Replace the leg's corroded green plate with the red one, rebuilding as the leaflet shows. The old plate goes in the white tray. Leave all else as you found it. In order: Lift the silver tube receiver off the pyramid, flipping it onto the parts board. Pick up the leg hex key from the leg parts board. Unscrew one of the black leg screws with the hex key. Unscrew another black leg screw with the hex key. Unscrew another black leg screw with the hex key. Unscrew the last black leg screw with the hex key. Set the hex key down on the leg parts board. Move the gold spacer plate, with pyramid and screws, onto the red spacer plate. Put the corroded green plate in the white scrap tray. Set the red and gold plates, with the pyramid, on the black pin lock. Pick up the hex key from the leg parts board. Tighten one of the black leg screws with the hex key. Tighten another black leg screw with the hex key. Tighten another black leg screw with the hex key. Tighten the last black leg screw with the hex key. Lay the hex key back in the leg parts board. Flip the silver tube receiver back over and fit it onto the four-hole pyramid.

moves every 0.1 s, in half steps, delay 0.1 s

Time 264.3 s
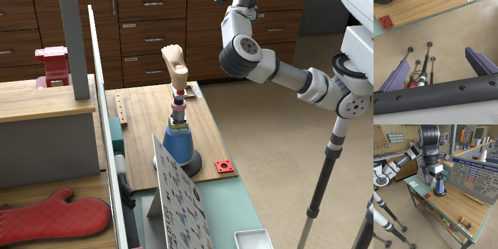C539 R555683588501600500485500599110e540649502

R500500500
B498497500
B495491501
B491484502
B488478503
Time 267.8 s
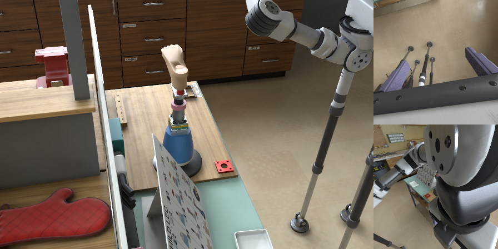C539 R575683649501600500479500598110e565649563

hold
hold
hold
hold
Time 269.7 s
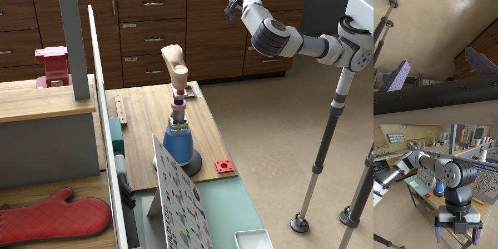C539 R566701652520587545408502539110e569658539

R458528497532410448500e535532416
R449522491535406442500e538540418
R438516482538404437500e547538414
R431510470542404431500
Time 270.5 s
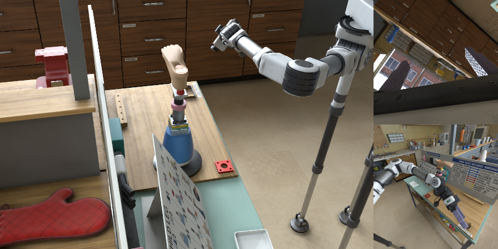C539 R541705640486538591458581460110e590672506

R410498388567410427500
R416500371572414432500
R425504355575416437500
R438508343578420441500
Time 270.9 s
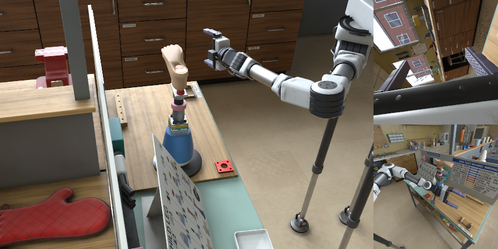C539 R524705615444512582520598499110e608682494

R452514336581424450500e586518464
R467520333579428458500e577502474
R485520333577432466500e576502480
R499526336576436472500e582530481
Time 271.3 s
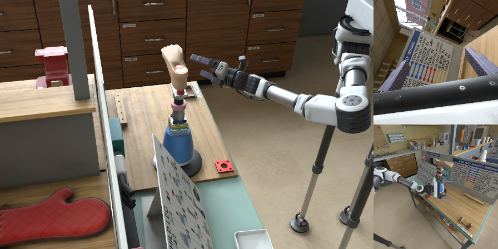C539 R516709582412499547533571562110e625687488

R511526345570440480500e572522487
R523530360564444487500e563522491
R532528374557450492500e561520495
R536528391550456495500e554520497
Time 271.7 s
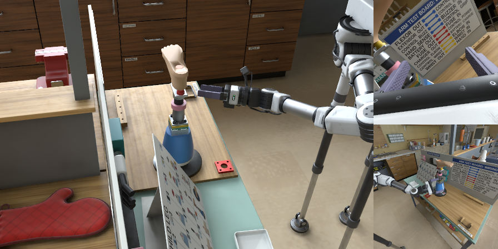C539 R520715553400497508507531595110e640692485

R535524405542462497500e545514500
R533522423535468499500e537512500
R529518441527474500500e531512501
R524512458520480500500e520512502
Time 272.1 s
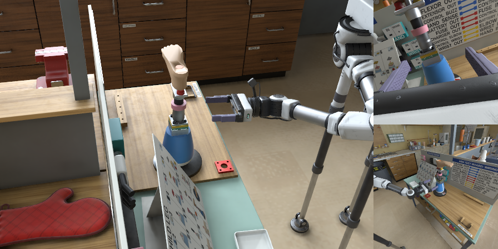C539 R527720536401499485485505599110e648695485

R514508474512488501500e510506502
R506504489506494501500e502502500
hold
hold
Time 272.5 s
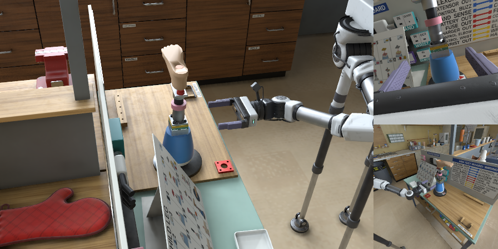C539 R529721533402500479479500598110e650696485

hold
R470490496500500500460
R441480491500500500460
R419474488500500500460e434482500
R415474487e430478503
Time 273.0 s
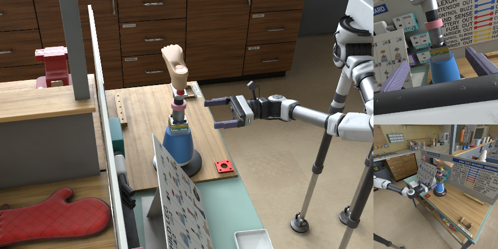C539 R522718532402500479479499598103e642694485

R419476486498500500466e436478504
R427482486e445486506
R435488488e451490508
R441494489e459500507
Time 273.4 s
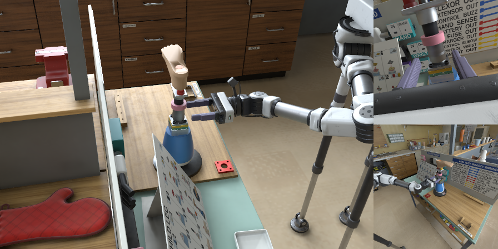C539 R504714529402500479479500598062e630691487

R447500490e461498508
R454500488
R469500493
hold
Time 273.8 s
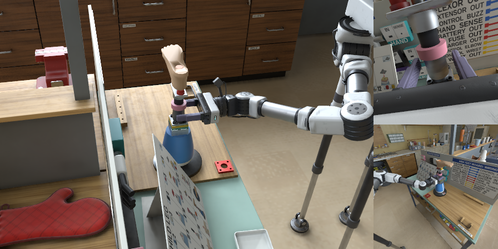C539 R495714527402500479479500598062e623691488

hold
hold
hold
R500500500500500500460
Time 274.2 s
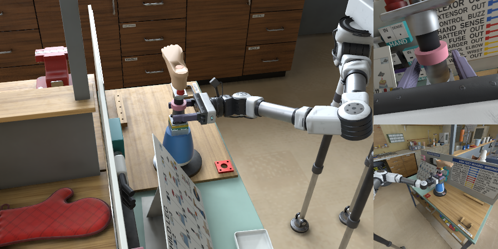C539 R495714527402500479479500598062e623691488

R500500500500500500460
R500500500500500500460
R500500500500500500460
R500500500500500500460
R500500498500500500490
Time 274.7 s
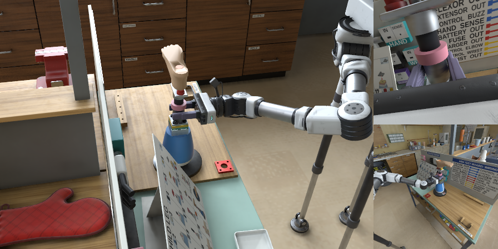C539 R495714527402500479479500598039e623691488

R500500498500500500490
R500500498500500500490
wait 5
R500492500
R500484500
R500476500
R500468498
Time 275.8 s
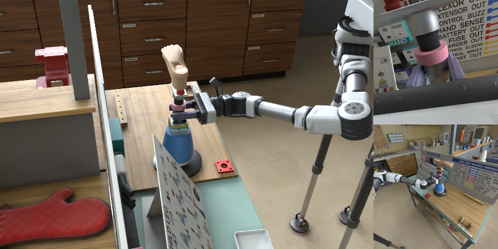C539 R495712527402500479479500598039e624690488

R502468498e502476498
R500474500e500480500
R500470502e498478500
R500466502502500500500
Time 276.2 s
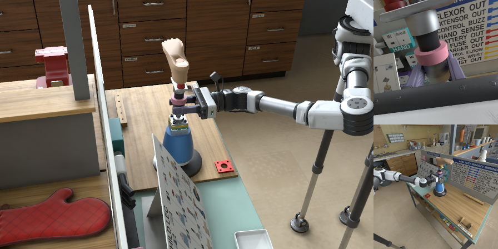C539 R495706527402500479479501598039e624686488

R502474500
hold
hold
hold
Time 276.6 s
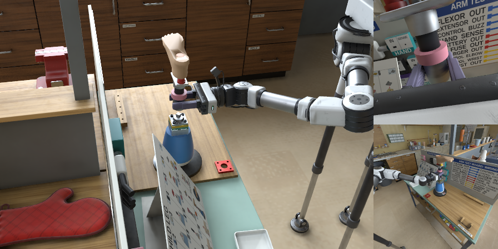C539 R495704527402500479479500598039e624684488

R506492528482500496500e482468506
R514484558461500491500e462438516
R523478593435500488500e438408529
R526480604423500485500e425398545
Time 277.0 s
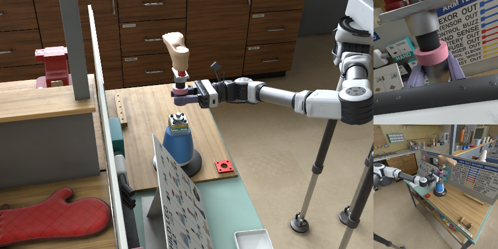C539 R497702536402500479479525595039e618674491

R526484606416500482500e420396556
R524490597416498482500e427438552
R521494593416498482500e434482541
R522500589416500482500e439504536
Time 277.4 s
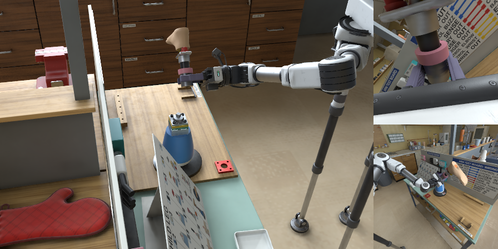C539 R503700559402500478488581557039e603660501

R520500584416500482500e441504536
R519500580418500482500e442504541
R517500571418500482500e446504541
R515502561416500482500e452502541
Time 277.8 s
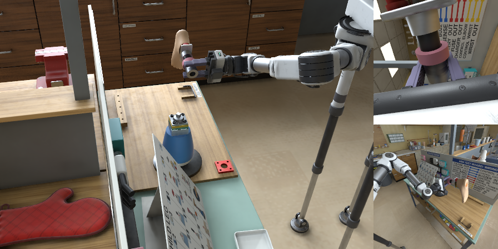C539 R506701572402500479499600508039e591660509

R514504550416500484500e459502536
R511506543418500484500e464506535
R510508537418500482500e472510527
R509514533418500482500e472512527
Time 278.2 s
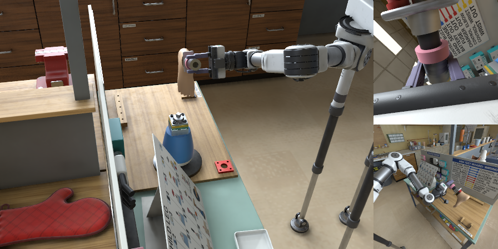C539 R509703582402500479513581443039e584660516

R507526526416500482500e470506532
R504540519416500482500e471510530
R502556511416500482500e470516534
R501566504420500482500e471522528
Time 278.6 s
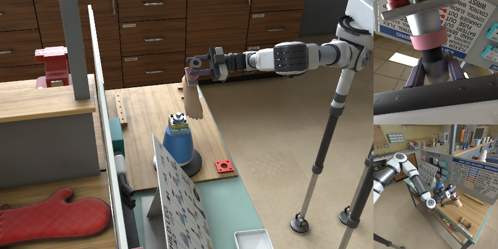C539 R510710586402500479520541411039e578662522

R502568502432500485500e471526528
R502564500447500488500e478540516
R502556500469500493500e483542511
R500548500486500497500e489540506
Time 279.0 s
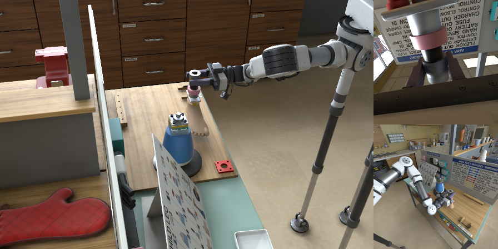C539 R510725586402500479521501402039e573669526

R500528502e493522505
hold
hold
hold
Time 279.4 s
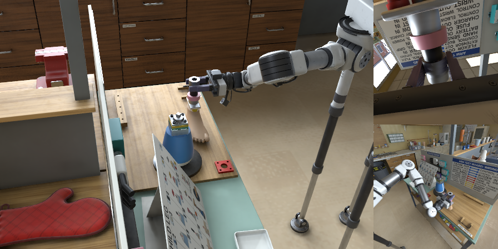C539 R510727586402500479521501402039e572672527

R500498498498500500500
hold
R502502500
R502506500
R500510500
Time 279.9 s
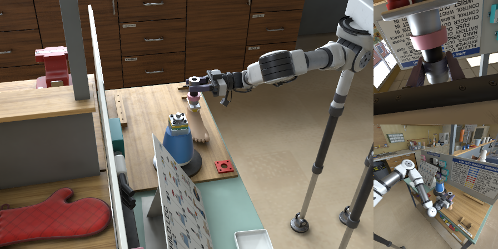C539 R510728586402500479521500402039e572672527

R500510500
R500510500498500500500
R502510500
R500498500
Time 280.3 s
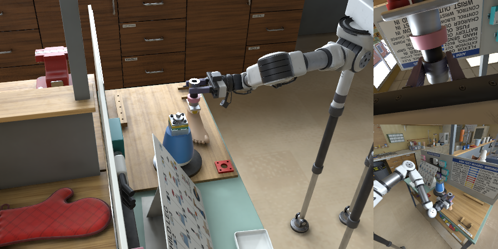C539 R510729586402499479521501402039e572674527

hold
hold
hold
hold
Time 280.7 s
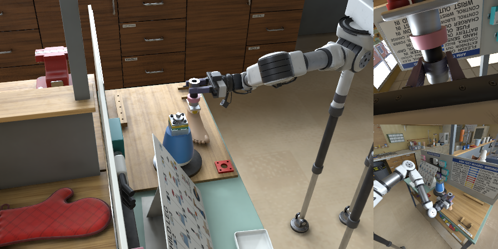C539 R510729586402500479521500402039e572673527

hold
R500500500500500500527
hold
hold
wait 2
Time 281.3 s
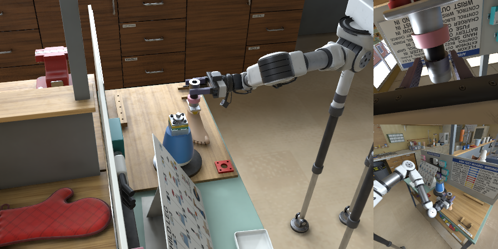C539 R510729586402500479521500402066e572673527

hold
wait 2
R520476504500500500514
R539450509
R552432515500498500500
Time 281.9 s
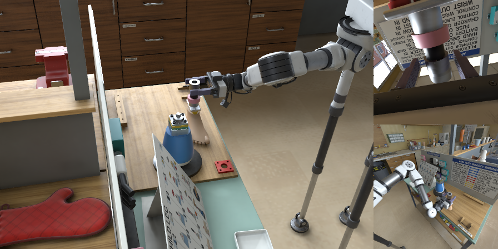C539 R513725587402500479521500402066e573670526

R553432522502494498500
R542450534510484494500e482476535
R531472544514476491500e462422606
R525480553517470489500e464378662
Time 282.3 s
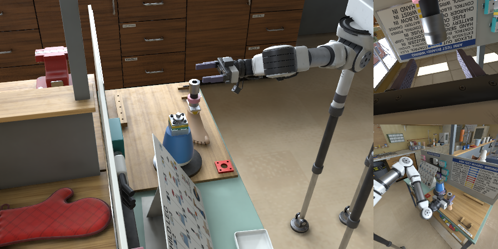C539 R522715592405506470530504405080e570662534

R528484551519464490460e482384666
R533502546526454485460e492428641
R539524539531444480460e491468617
R546546535536436477500e486498591
